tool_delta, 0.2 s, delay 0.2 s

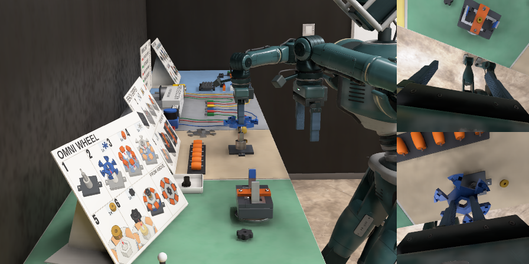R 144 473 2016, 0 100 3, 0 -3 100, 32. L 270 366 1423, 0 100 0, -12 0 99, 110. Base. Camera 1454, 0 25 97, 100 2 0

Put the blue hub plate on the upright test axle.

R497546505503500502491 L500500500
